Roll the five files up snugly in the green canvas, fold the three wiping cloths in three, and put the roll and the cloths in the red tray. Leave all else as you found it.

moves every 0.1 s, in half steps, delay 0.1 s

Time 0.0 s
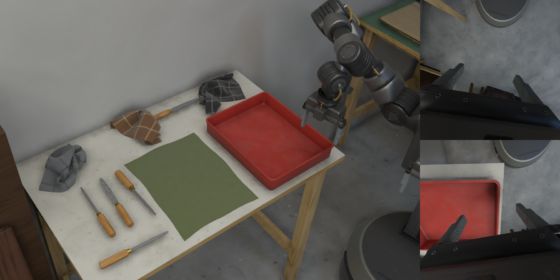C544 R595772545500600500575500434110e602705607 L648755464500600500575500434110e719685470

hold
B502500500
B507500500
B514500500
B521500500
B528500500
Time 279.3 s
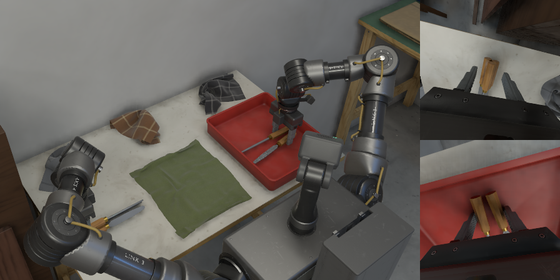C544 R572800569500600500560500420055e631714557 L423789464500600501440499580056e431713402

R500500500
hold
R500500500500500500492
hold
hold
hold
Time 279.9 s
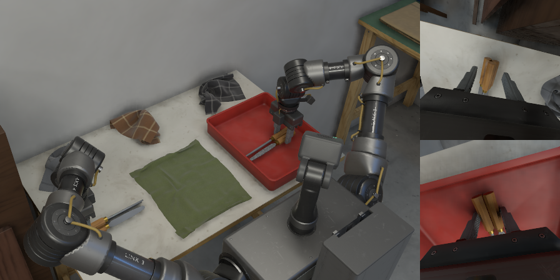C544 R572800569500600500560500420046e631714557 L423789464500600501440499580056e431713402

R500500500500500500493
hold
hold
hold
R500500500500500500493
hold
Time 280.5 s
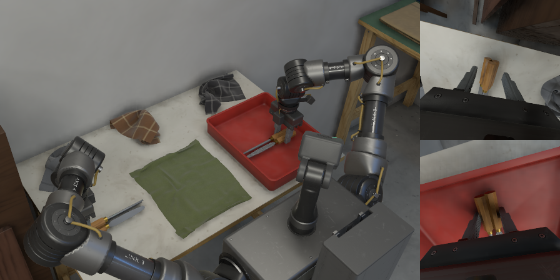C544 R572800569500600500560500420040e631714557 L423789464500600501440499580056e431713402

hold
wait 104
R500492500
R500484500
R500472498e501480486
R500464498
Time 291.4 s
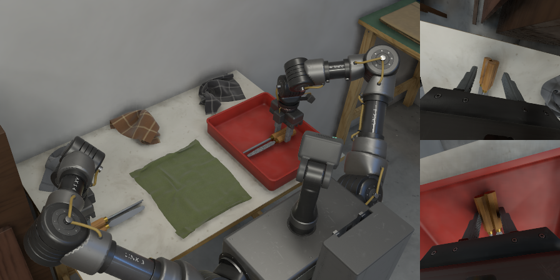C544 R572799569500600500560500420040e631714557 L423789464500600501440499580056e431713402

R499458496
R495456495
R492458490
R485458484
R481462477
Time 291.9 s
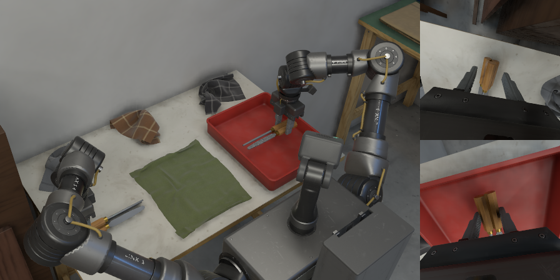C544 R571789568500600500560500420040e631708552 L423789464500600501440499580056e431713402

R474466472
R467478466
R461488463
R458494460e465482492
R454494457e463482490
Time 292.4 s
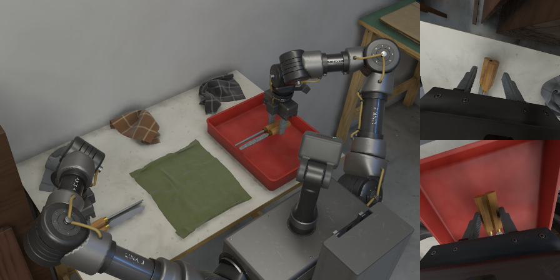C544 R563782560500600500560500420040e625703550 L423789464500600501440499580056e431713402

R451494452e459484491
R449496452e457488492
R447496451
R447498451
R446498449 L500506500
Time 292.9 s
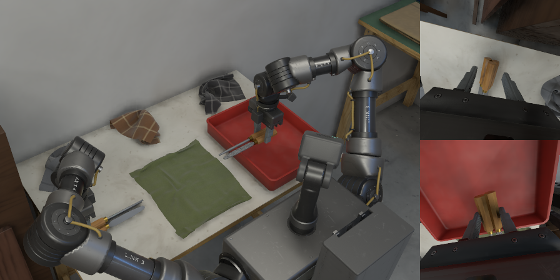C544 R552781549500600500560500420040e614699547 L423789464500600501440499580056e431713402

R444498448 L500512500
R441498444e442490483 L500520500
R441500444e441490481 L500524500
R443504444e441494481 L500530500
R444508447e440498483 L500530500
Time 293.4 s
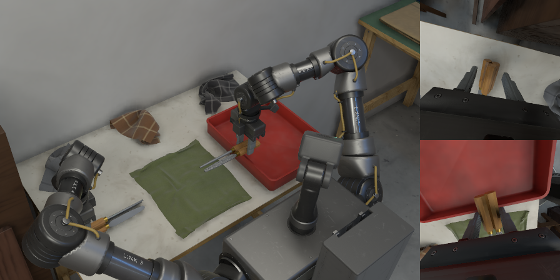C544 R537781536500600500560500420040e599697544 L423792464500600501440500580056e430715402

R446514447e438502482 L502530500
R447516451 L500526500
R451522454 L500520498
R456526459 L500514500500500500493e500500502
R463534465
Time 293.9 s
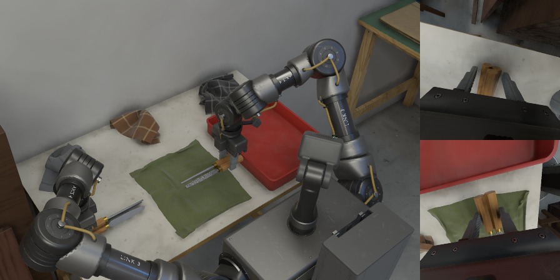C544 R522786522500600500560500420040e583698539 L423800464500600501440500580056e428718403

R471540473 L502502500500500500487
R481544483
R490544492 L500500500500500500495
R497538497
R500528498 L500498500500500500493
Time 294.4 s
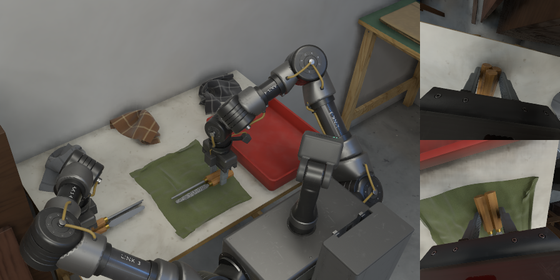C544 R517796516500600500560500420040e572703539 L423800464500600501440500580040e428718403

R500518500e493506503
R500512500e496502499
R500506500
hold
hold
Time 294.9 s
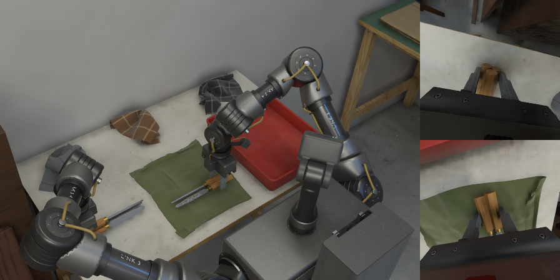C544 R516800517500600500560500420040e570706540 L423800464500600501440500580040e428718403

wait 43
R500496500
R500494502
R497492503
R494492507
R494498509
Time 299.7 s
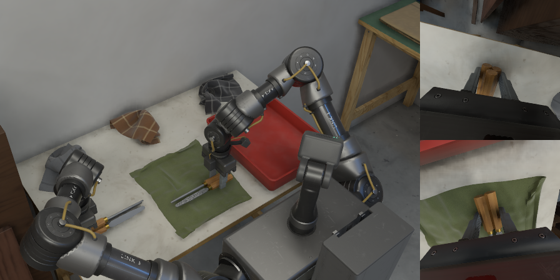C544 R516799517500600500560500420040e570705540 L423800464500600501440500580040e428718403

R494502509
R497504505
R500504502500500500514
hold
R500500498500500500511
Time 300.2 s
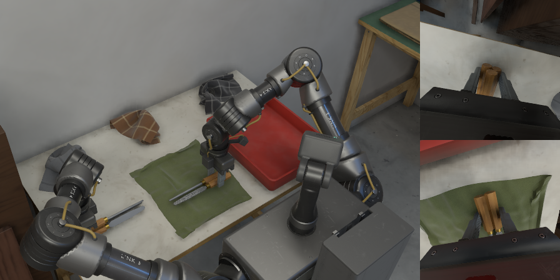C544 R515800519500600500560500420040e570706540 L423800464500600501440500580040e428718403

hold
hold
hold
hold
hold
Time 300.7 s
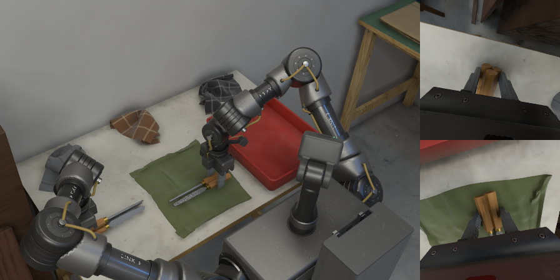C544 R515800518500600500560500420049e570706540 L423800464500600501440500580040e428718403

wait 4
R502500500500500500504
hold
hold
R500500500
R500500500500500500497
hold
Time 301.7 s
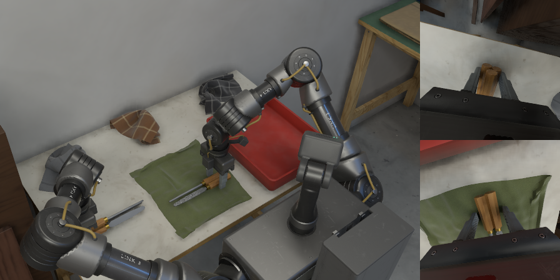C544 R515800518500600500560500420055e570706540 L423800464500600501440500580040e428718403

hold
R500490500 L502494500
R500480500 L502488500
R500466500 L502480500
R502458500500500500503 L504474501
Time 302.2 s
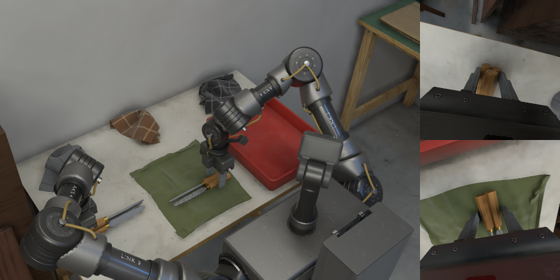C544 R515798518500600500560500420052e570705540 L423800464500600500440500580040e428717403

R508452500500496500500 L508472502
R516454502500492500496 L511472505
R528460502500486500500 L517476508
R538466504500480500490e546474496 L523480509
R544472506500476500500e549474499 L528484510
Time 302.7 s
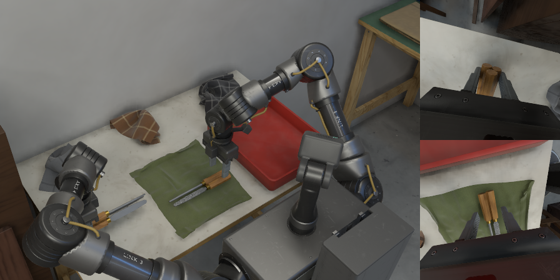C544 R518787519500600500564500423048e577699538 L425794465500600501440499580040e430714403

R546474504500474500496e551478501 L532486511
R547478502500470500500e549484503 L534488514
R545482500500466500496e549486503 L533490516
R544486497500464500500 L535490516
R538488494500462500497 L538492515
